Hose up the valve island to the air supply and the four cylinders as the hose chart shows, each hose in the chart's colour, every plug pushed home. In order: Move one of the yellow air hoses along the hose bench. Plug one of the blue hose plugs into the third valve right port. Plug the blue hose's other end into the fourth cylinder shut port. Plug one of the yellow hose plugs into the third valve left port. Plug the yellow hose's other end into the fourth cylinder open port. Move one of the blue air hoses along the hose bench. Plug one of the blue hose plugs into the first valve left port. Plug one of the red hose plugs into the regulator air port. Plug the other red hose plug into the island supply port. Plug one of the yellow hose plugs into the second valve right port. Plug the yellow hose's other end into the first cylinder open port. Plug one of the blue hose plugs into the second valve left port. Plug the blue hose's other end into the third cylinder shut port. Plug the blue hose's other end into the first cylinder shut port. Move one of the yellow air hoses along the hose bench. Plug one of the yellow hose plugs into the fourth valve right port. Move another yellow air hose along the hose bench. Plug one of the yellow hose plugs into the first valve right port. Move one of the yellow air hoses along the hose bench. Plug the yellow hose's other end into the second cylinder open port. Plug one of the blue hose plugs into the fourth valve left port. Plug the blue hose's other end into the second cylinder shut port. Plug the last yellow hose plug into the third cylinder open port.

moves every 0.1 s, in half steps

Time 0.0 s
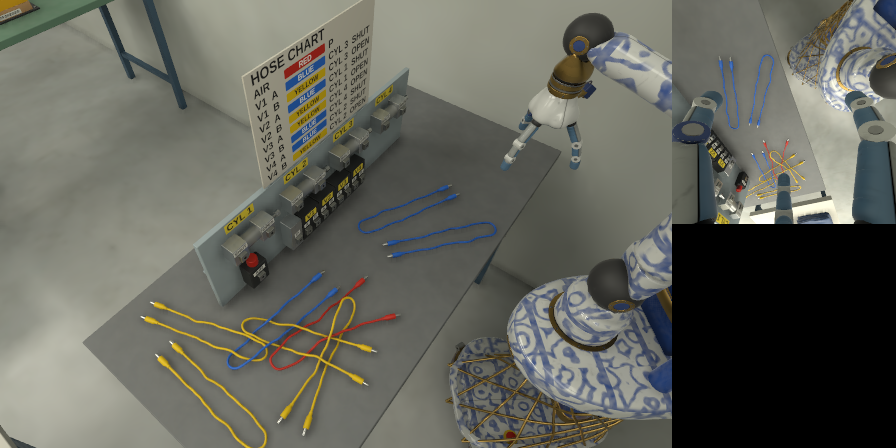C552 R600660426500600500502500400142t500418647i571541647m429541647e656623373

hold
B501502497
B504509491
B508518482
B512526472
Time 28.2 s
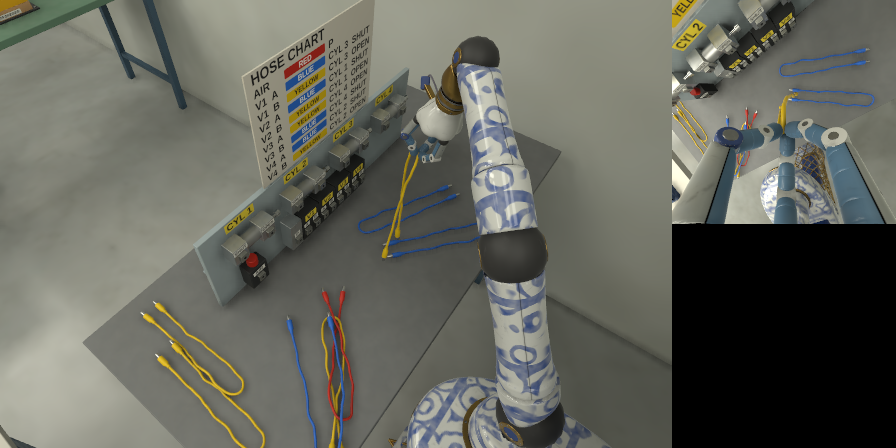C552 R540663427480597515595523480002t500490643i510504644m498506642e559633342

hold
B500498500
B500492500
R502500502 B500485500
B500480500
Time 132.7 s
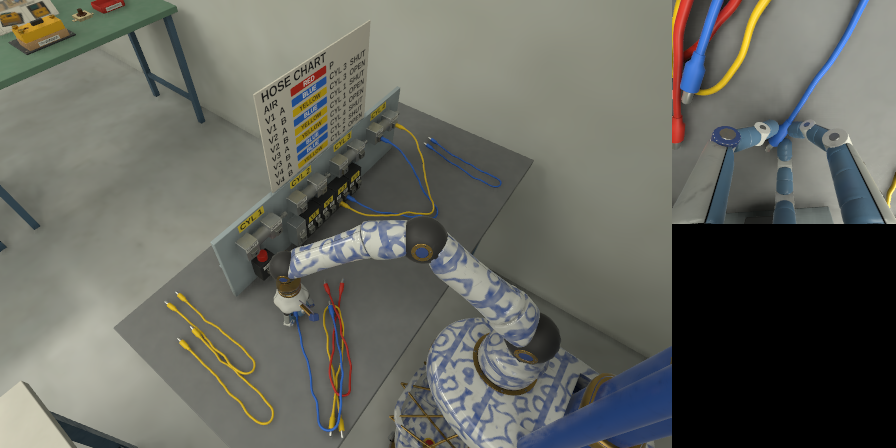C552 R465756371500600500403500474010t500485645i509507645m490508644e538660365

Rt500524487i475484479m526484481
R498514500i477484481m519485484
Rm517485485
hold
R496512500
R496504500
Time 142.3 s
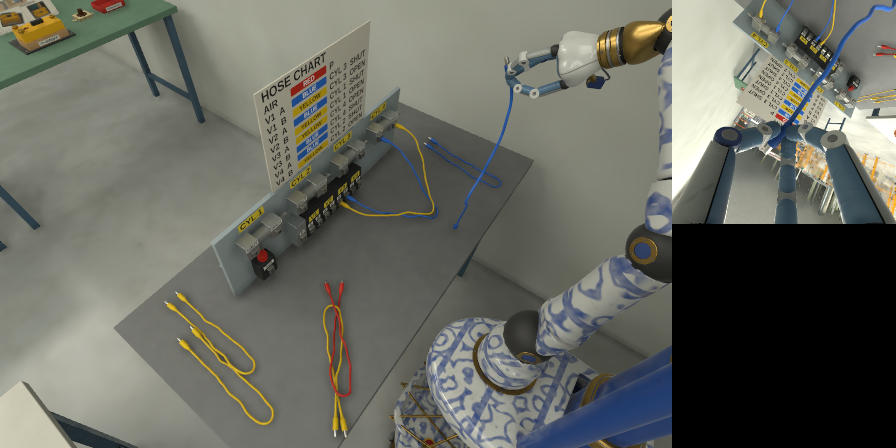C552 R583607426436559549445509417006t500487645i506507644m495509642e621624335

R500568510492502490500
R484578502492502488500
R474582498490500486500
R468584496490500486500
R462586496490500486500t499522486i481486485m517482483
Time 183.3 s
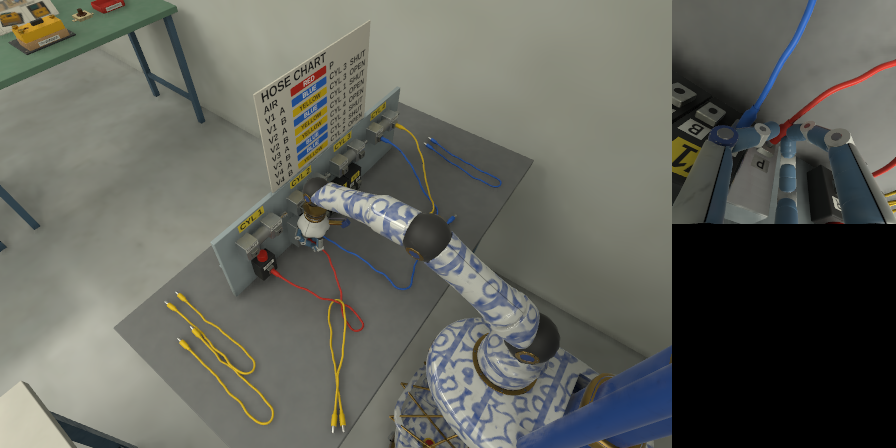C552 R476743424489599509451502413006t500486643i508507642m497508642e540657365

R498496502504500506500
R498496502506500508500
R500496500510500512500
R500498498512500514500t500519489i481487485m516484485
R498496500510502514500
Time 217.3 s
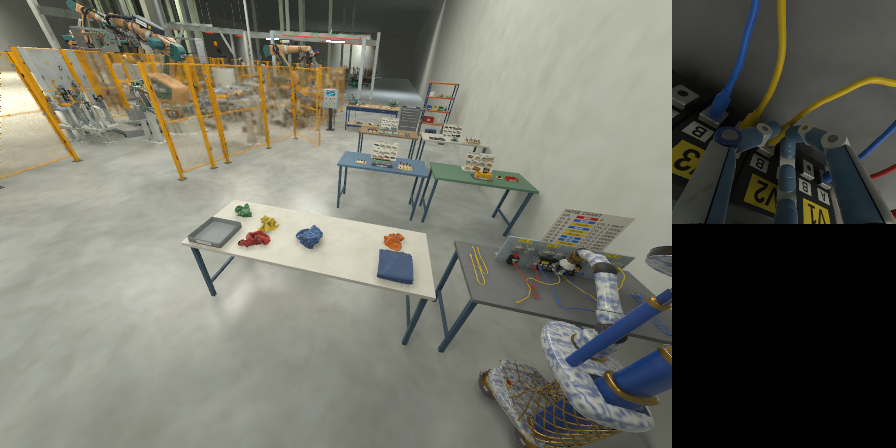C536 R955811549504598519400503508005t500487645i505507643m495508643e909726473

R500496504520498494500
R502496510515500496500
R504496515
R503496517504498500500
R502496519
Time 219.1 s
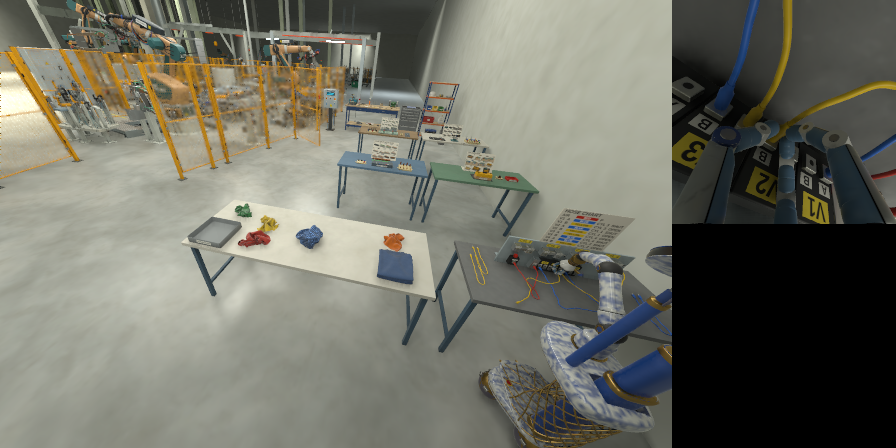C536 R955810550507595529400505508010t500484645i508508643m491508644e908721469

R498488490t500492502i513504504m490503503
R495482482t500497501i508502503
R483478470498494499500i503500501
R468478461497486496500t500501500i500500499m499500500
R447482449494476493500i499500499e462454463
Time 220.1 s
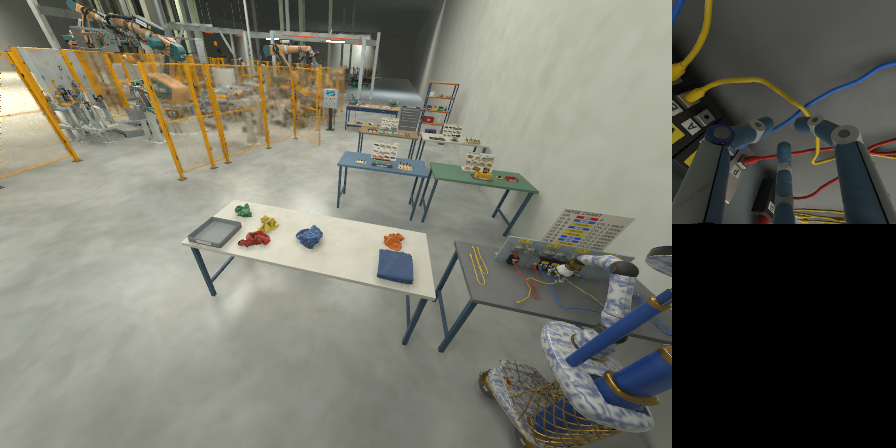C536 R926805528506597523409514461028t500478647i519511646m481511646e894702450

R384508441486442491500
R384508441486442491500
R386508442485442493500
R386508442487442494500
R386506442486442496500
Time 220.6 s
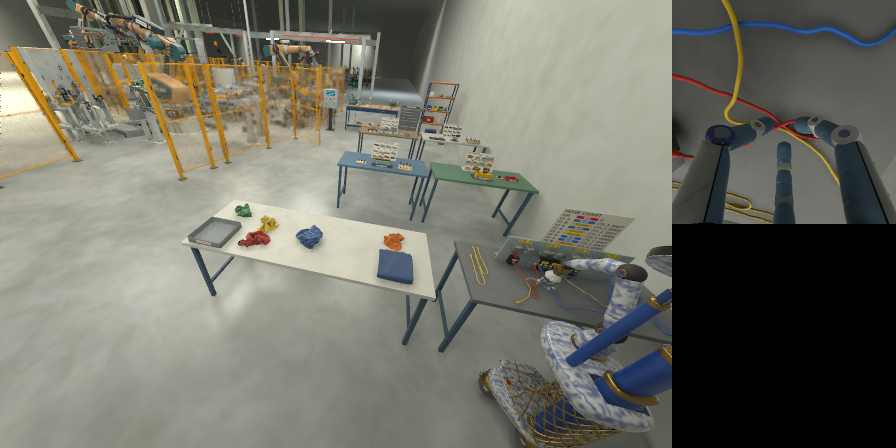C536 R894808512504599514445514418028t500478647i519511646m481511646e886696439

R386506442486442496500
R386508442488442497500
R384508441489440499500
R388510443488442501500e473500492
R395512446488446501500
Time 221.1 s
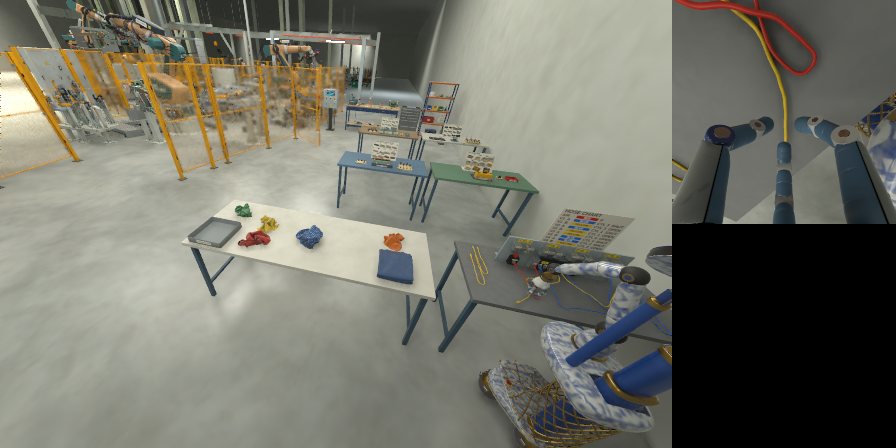C536 R863810496502600506497506400028t500478647i519511646m481511646e879694433

R410518456491454500500
R428526464493464501500
R450528475494474504500
R469526486496484503500
R487522494
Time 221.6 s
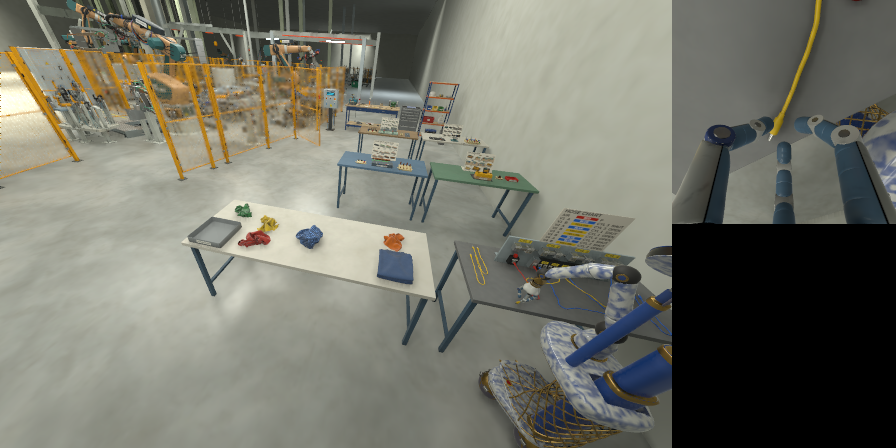C536 R845816487501600500528500404028t500478647i519511646m481511646e874696437

R496516498
R500508500
hold
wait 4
R502498501
hold
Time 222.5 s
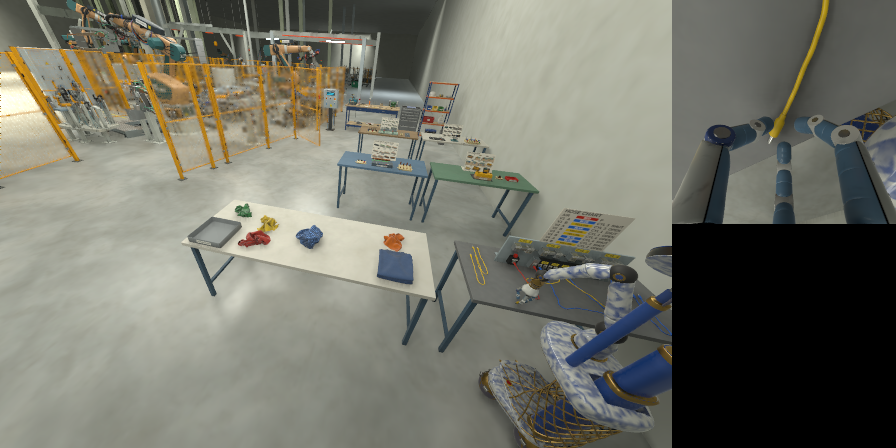C536 R845818487500600500528500404028t500478647i519511646m481511646e873697438

hold
hold
R496508498500496500500t500496499i503502500m496502500
R492516498500492500500
R492524498500492500500t500497500
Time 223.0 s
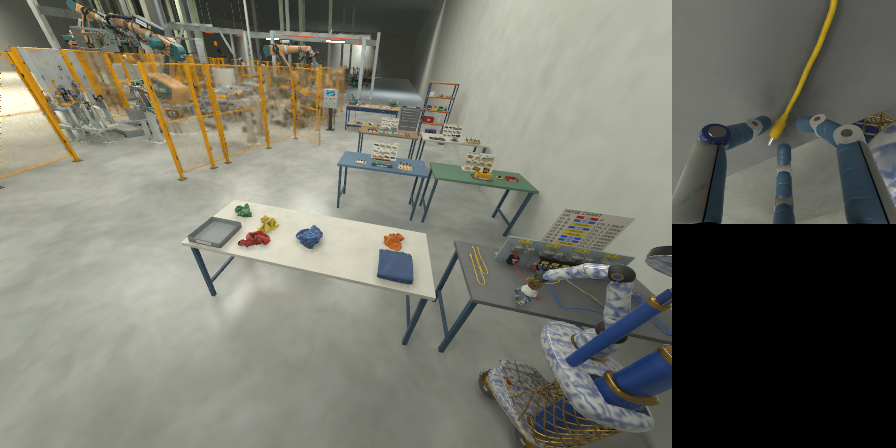C536 R844821487500600500532500405034t500474646i522513646m478513646e873698439

R494528499500492500500
R496522498e503508521
R498514499e508506517
R501508498
hold
hold
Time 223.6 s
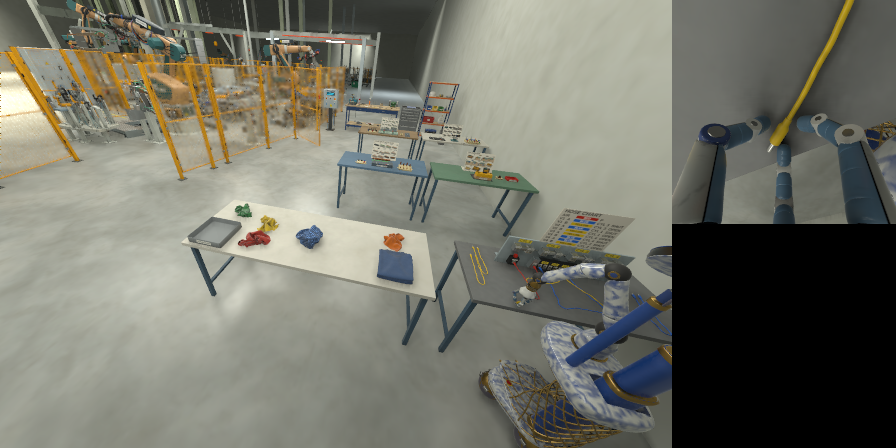C536 R843824486500600501534501406035t500474646i522513646m478513646e873699443

Rt500504501i497498501m503498501
Rt500504500
Rt500505500i496498500m504498500
Rt500506500i495497500m505497500
Rt500505500e507504510
Rt500505500i496498500m504498500
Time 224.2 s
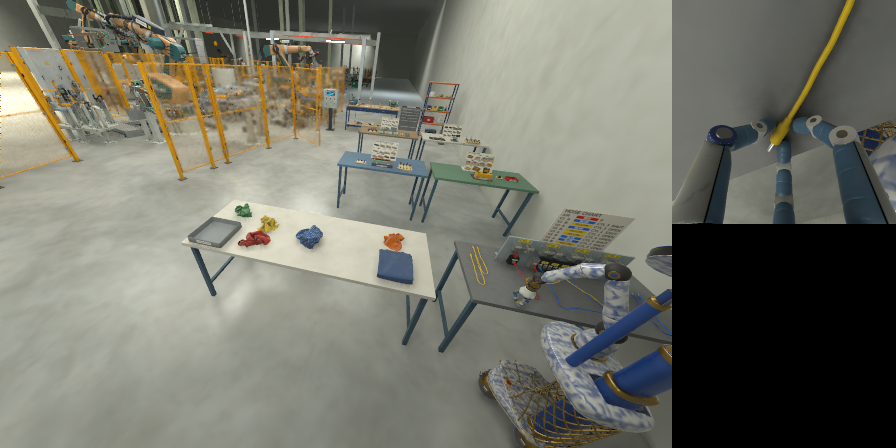C536 R843824486500600501534501406025t500480647i518510647m482511646e873699443

Rt500505500i496498500m504497500
Rt500505500i496498500m500500501
R501510498t500499500i496498500
R501514498t500504498i495497498m505496498
Rt500514493i485491490m517490490
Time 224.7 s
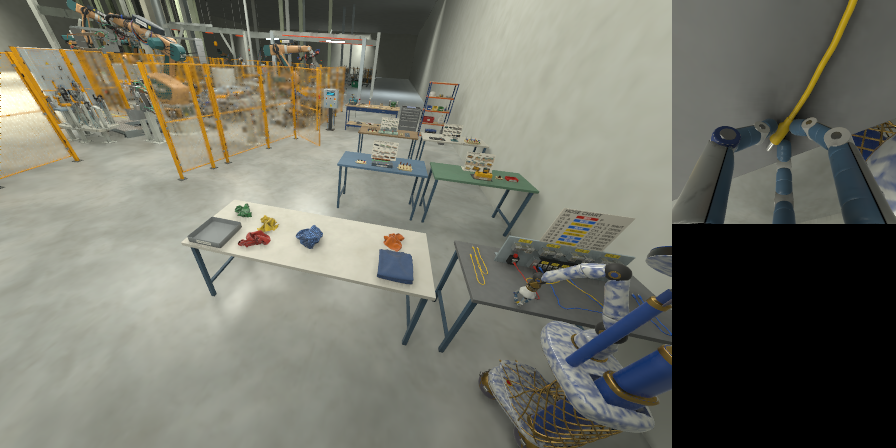C536 R843824486500600501534501406018t500483647i513508646m484509647e874699444

R503516499t500523488i475486482m526485482
Rt500524487i475483480m525484482
R503514495i478483482
Ri478484482m517485486
hold
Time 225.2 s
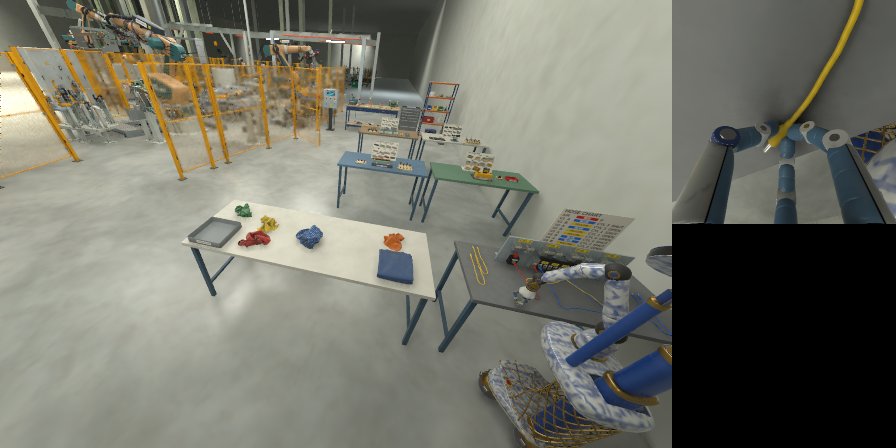C536 R843825487500600502534502406007t500485645i508508644m495507642e874699444

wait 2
R503510495
R503502495
R503492495
R503484499
R502476501t500518491i484487488m511489491
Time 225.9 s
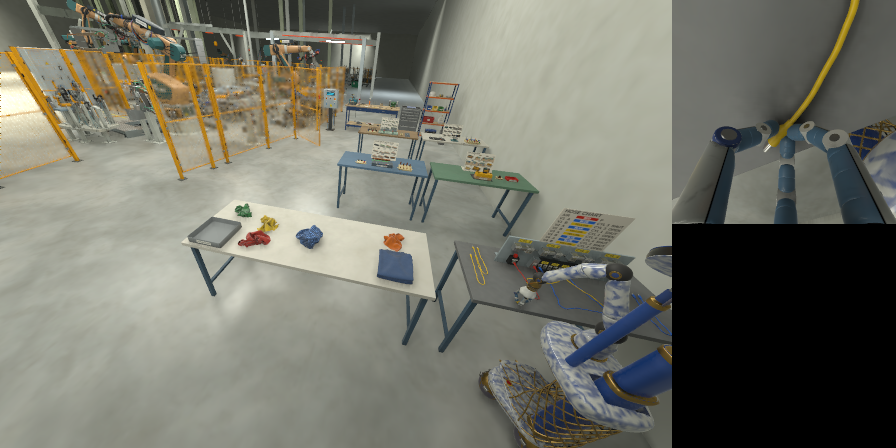C536 R843823486500600500534500406007t500485646i508508644m495507642e874699443

R500470500t500516491i486488489m510490492
R500470500t500517491
R500472500
R500480500
hold
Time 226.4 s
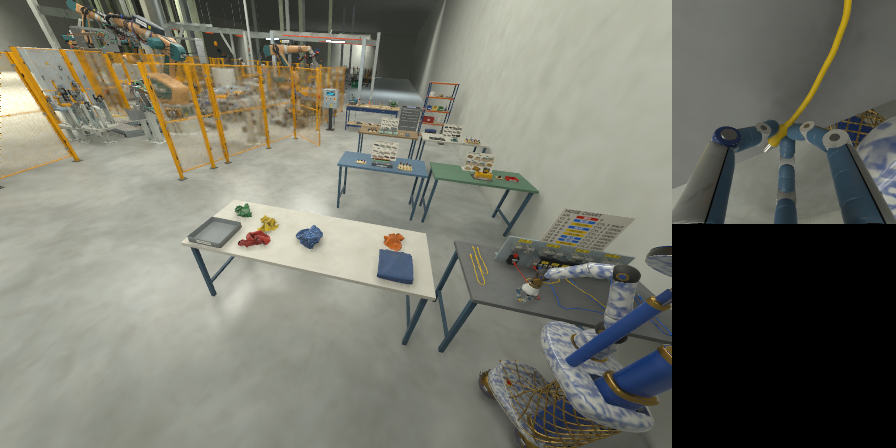C536 R843816486500600500534500406007t500485646i508508644m495508642e876696438

hold
hold
hold
R501492503500502500500
R504484506500506500500
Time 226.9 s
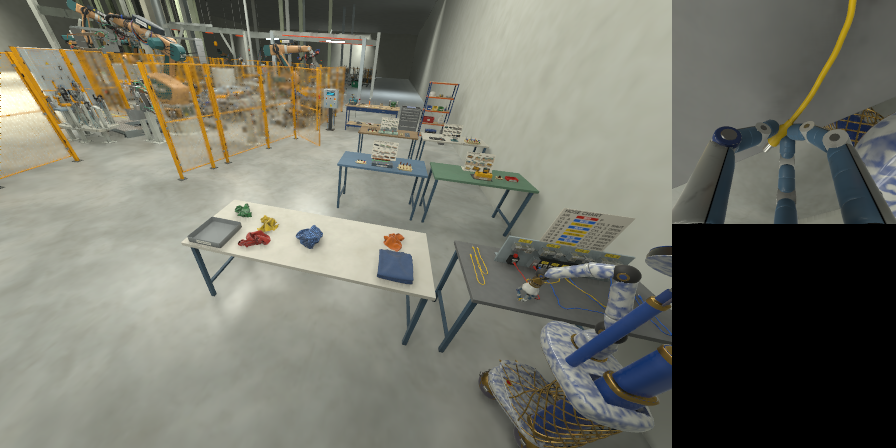C536 R843814487500600500533500406007t500485646i508508644m495508642e876696438

R512478517500514500500
R521470530502524501500
R533462544503538499500
R544456553503548499500
R550456563504556500500t500518490i484488488m511489491
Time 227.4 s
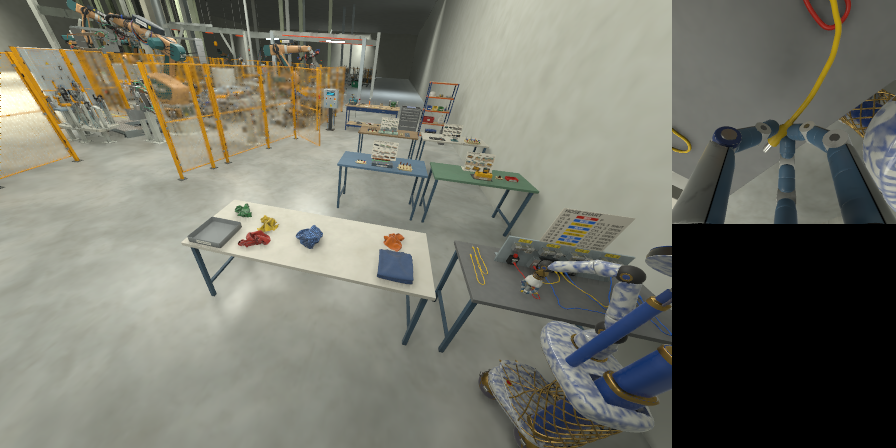C536 R852805498500600502500502400007t500485646i508508644m495507642e879695436

R556456570504562500500t500521488i482486486m513487489
R557458573504564500500t500523487i479485484m516486487
R557458573504564500500t500524485i478484482m517485485
R556456570504562502500
R555456572505562503500t500524486i479484483
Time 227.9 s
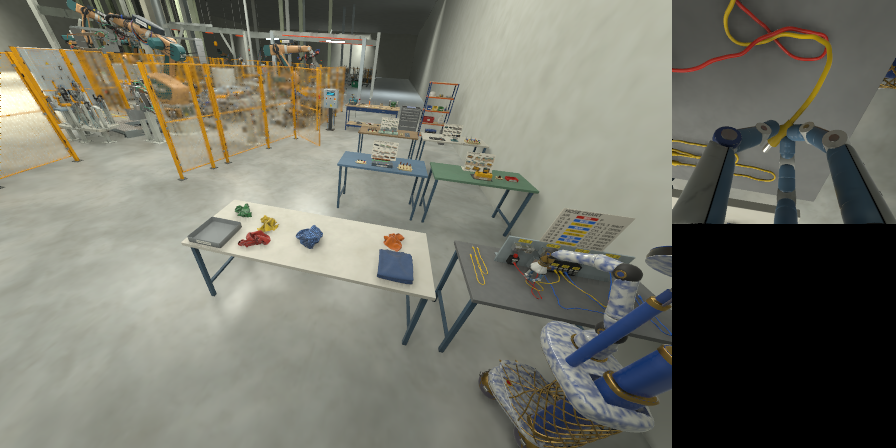C536 R866794515501600505448505415007t500485646i507508644m495508642e882697440

R555458572505562503500
R557456573505564503500
R557456573505564503500
R557458571505562503500
R556458570505560503500
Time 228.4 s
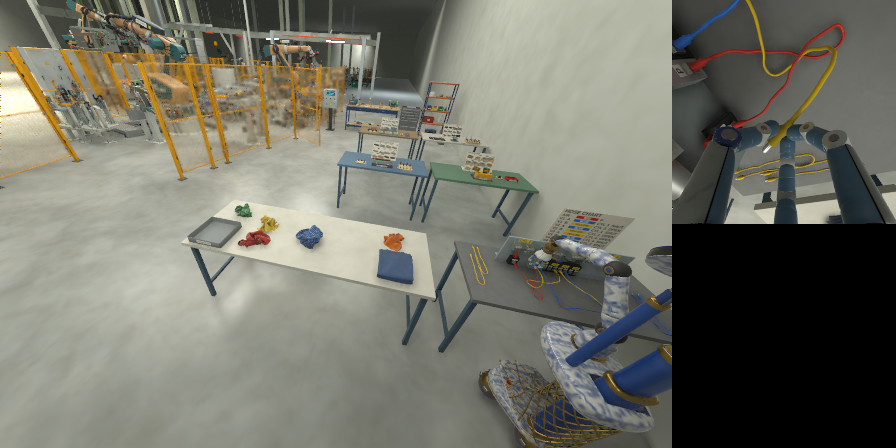C536 R883780537502600508407505465006t500485646i507508644m495508642e884702451

R552462568506560505500
R547470566506552505500
R541482559505542503500
R532496550504530502500
R521508541502520501500
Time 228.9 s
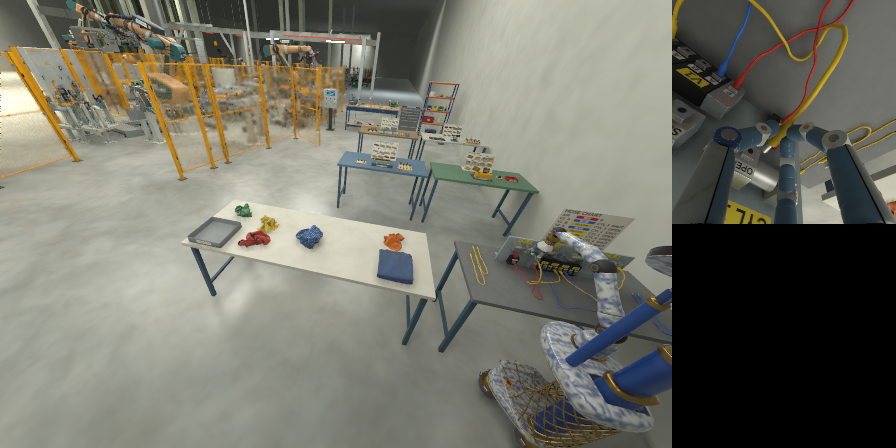C536 R894775553503599511400502505006t500485646i507508644m495508642e886712464

R512514530502510501500
R506518520
R503514512t500519490i486488490m511488491
R503510508t500517491i488489491m509489493
hold
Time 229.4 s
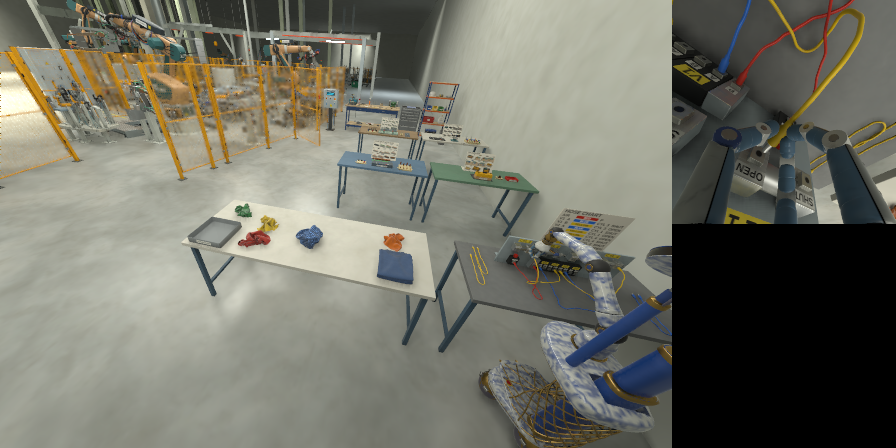C536 R895779557503599511400502508007t500485646i507508644m495508642e887717469

Rm509489492
hold
hold
R504498506500502500500
R507498510
R506502511500502500500
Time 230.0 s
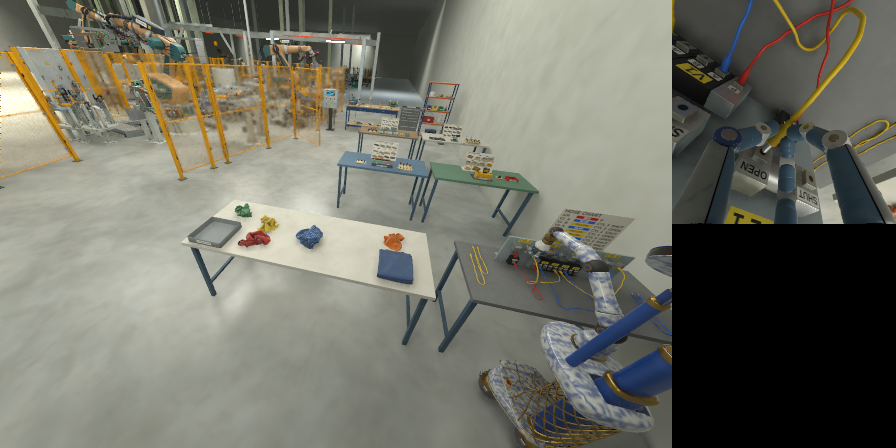C536 R896779559503599512400502509007t500485646i507508644m495508642e888718470

R501504512
R499506511
R499506511
R500504509
R499502506
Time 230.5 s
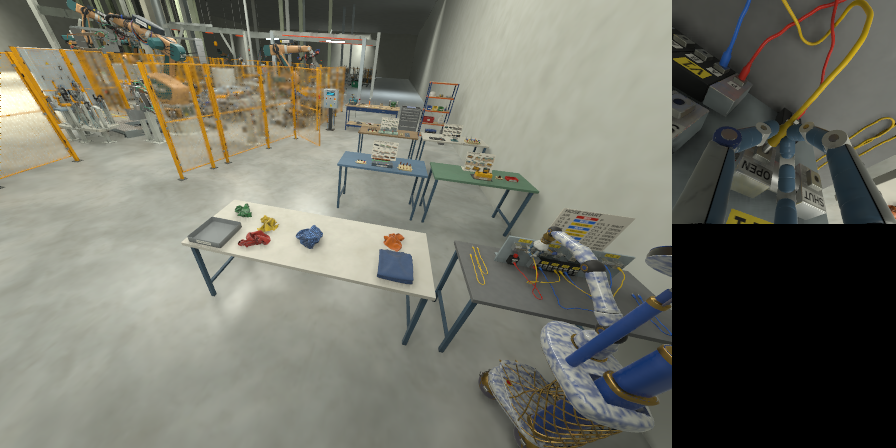C536 R896780562503599511400502509007t500485646i507508644m495508642e888722473

R500498504502500501500
R501496503503500499500
R503494504503500499500t500519489i487487490m510488491
R503492504503500499500t500521487i484486487m513486488
R503492504503500499500t500524486i482485485m516485486
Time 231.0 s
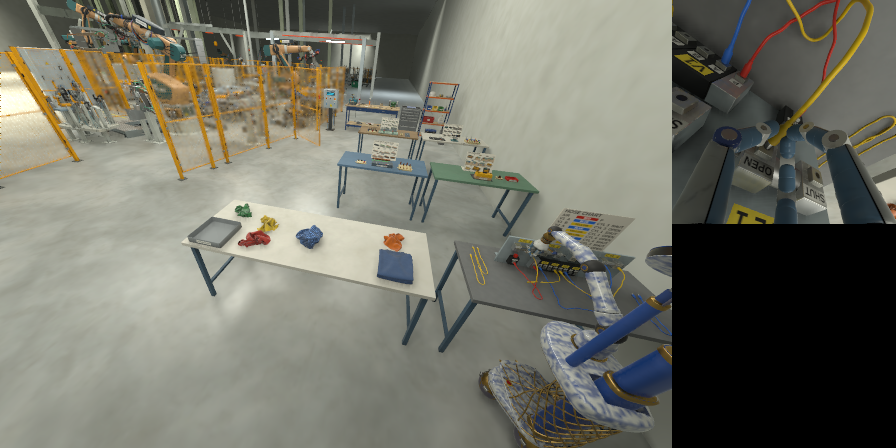C536 R896779562503599513400502509007t500485646i507508644m495508642e888722473

R502490505504500500500t500524485i481484484m517484485
hold
hold
hold
R502496501505498498500
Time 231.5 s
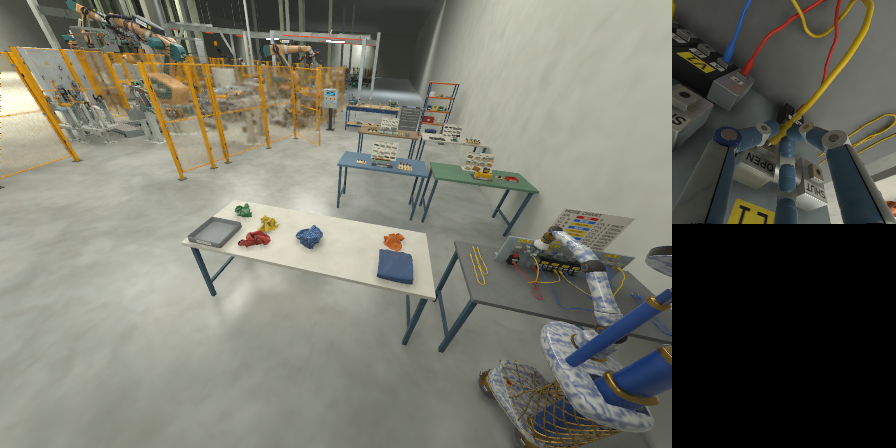C536 R897779563503599515400502509006t500485646i507508644m496508643e888722473

R501496503511496496500
R501494503513496495500
R502496505513496495500e486474478
R504496511511498496500
R504496515m516483484
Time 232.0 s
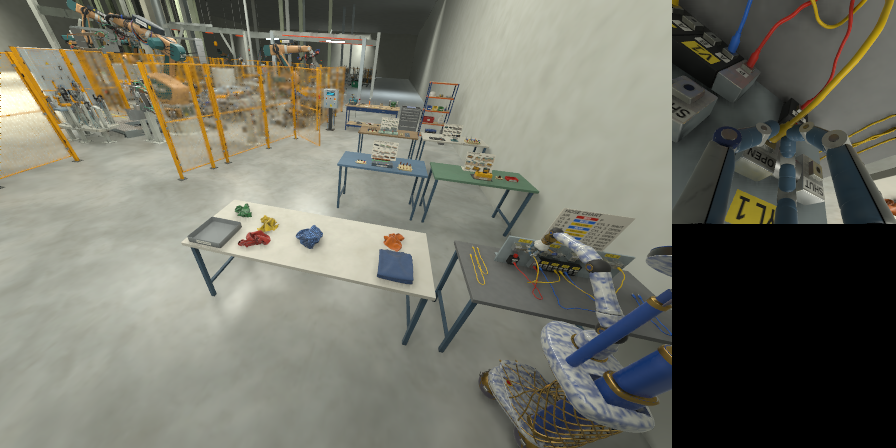C536 R897778564506597524400504506006t500485646i507508644m496508642e886716468

R505498518
R504498515
R504498511
hold
R501498503
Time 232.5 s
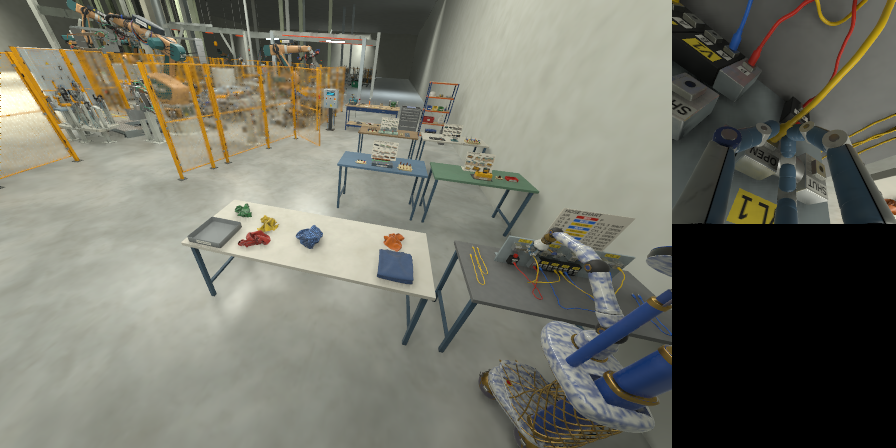C536 R897778565506597524400504506006t500486646i507508644m496508642e886717470

R499498497
R499498497
R501496498
Ri482485486m516482484
hold
Rt500519489i486488490m513486488
R500498500t500507497i495496497m505495496
Rt500499500i501500500m499500500
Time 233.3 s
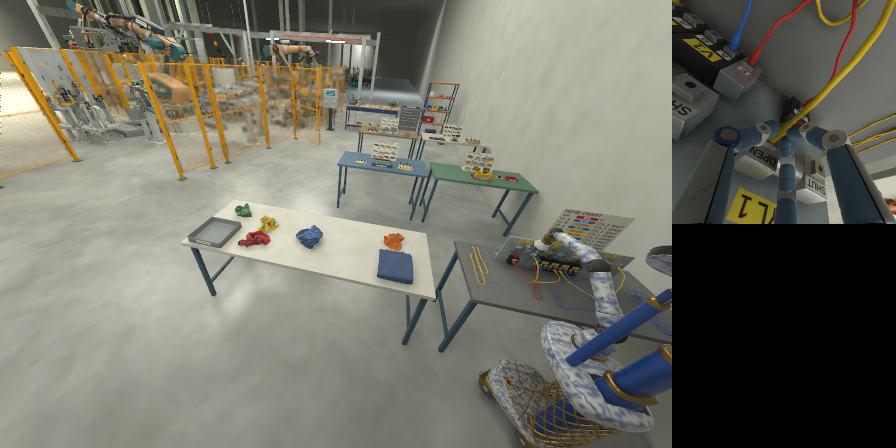C536 R897778565506597524400504506007t500485646i507508644m495508643e886716468

R498496499t500499500i501500500m499501500
R499494497t500498500i501500500m498501500
R498490490t500498500i502501500m498502500
R496482480t500495500i506503500m493504501
R496474465499504502500t500493500i510504501m488504502
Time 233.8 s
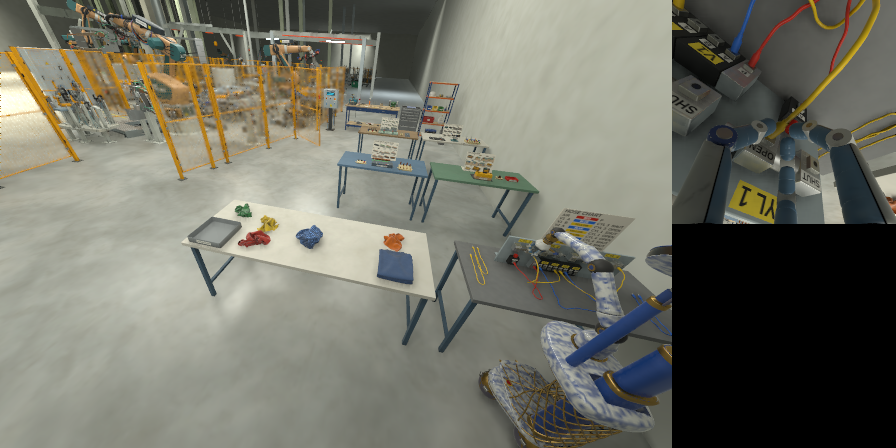C536 R896775561506597525400504507018t500480646i512510644m490511644e885714466

R499470446496508503500t500494500i510503502m488503503
R500466425494512504500t500496500i508502502m491502502
R502466406493518506500
R509468391492524507500i503501501m497500501
R514468381489528508500
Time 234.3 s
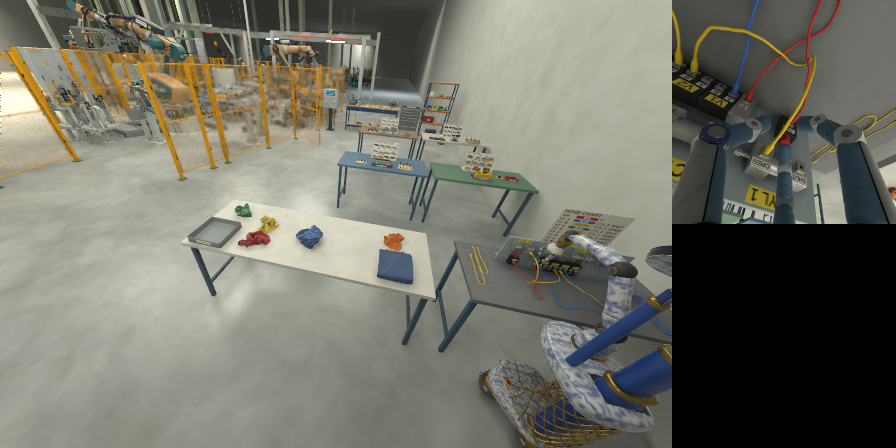C536 R897766537504598520403499523034t500474646i522513647m479513646e885700447

R515468377488530507500
R516470375486532507500
R516470375486532507500
R518470376486532507500
R516472380484532506500
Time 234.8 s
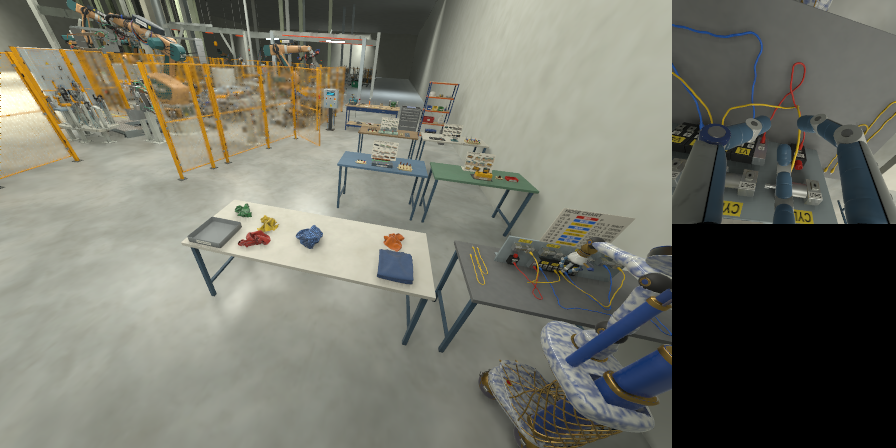C536 R902758503502600509414497551035t500474646i522513647m478513647e889690420

R516472386485532504500
R513476402488526503500
R511482419490520502500
R507486446490514502500
R504490467493510501500
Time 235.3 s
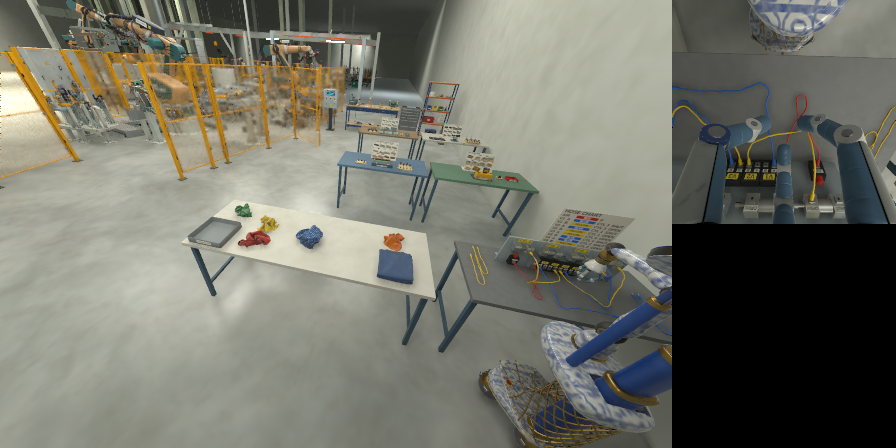C536 R904753481500600501426499567035t500474646i522513647m478513647e891689401

R502496486
hold
hold
hold
B500500502
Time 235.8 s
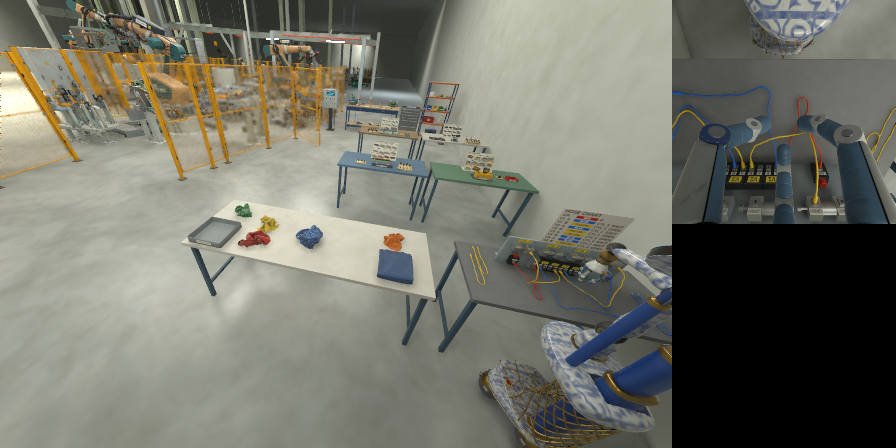C536 R904753480500600500427500568035t500474646i522513647m478513647e891690400

B499502506
B499504512
B498507519
B497509526
B496511533
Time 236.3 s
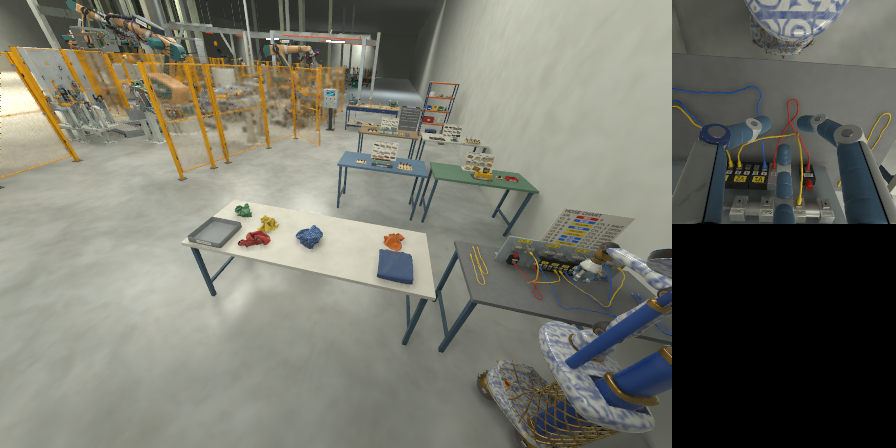C536 R897753481500600500423500564035t500474646i522513647m478513647e887690400

B496513538
B495516544
B494518550
B493520555
B492521561
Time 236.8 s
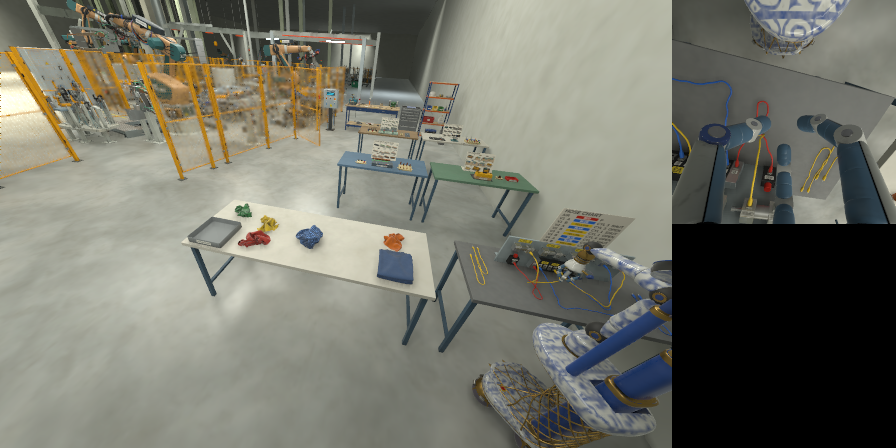C536 R868753480500600500412500547035t500474646i522513647m478513647e877690399

B492522565
B491524569
B491526572
R501498498 B490527576
B490527579
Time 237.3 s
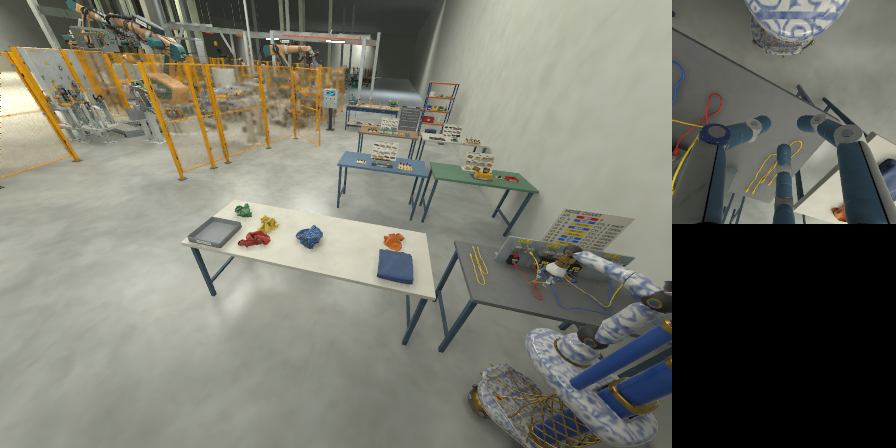C536 R830753469500600500402500521035t500474646i522513647m478513647e861690394

B490528581
B489529582
B489529583
R501500498 B489529583
B489529585
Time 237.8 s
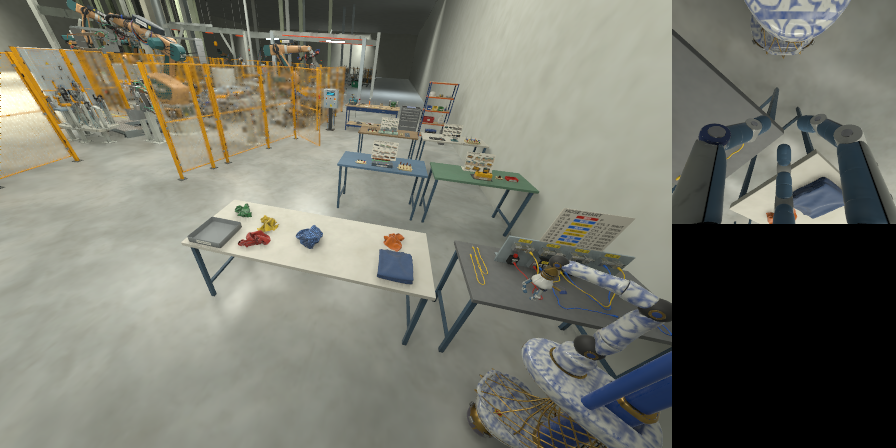C536 R793753445500600500401500490035t500474646i522513647m478513647e845690383

B489529584
B489529583
B490528580
B490528580
B490527576
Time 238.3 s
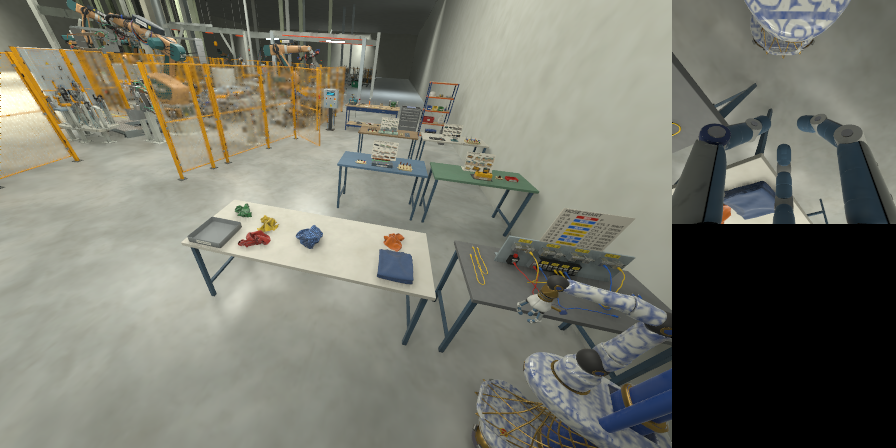C536 R765753411500600500408500460035t500474646i522513647m478513647e834690368

B490525571
B491524569
B492522565
B493521560
B493519555
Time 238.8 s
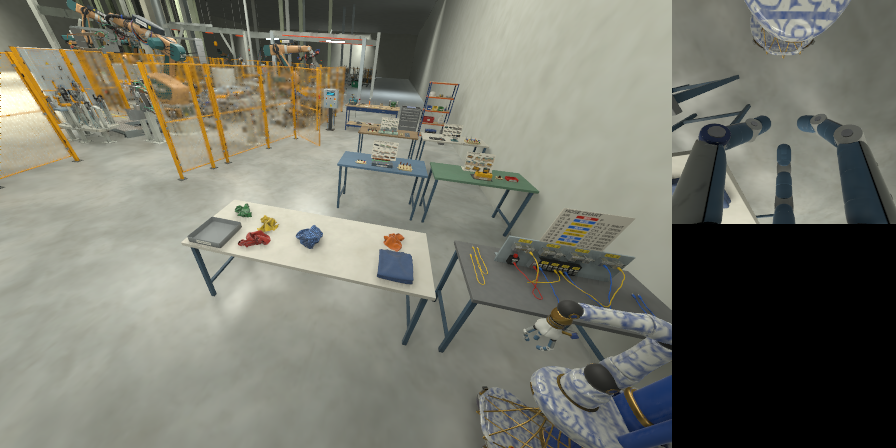C536 R751753378500600500421500438035t500474646i522513647m478513647e828690353

B494518550
B495516544
B496514539
B496511532
B497509526
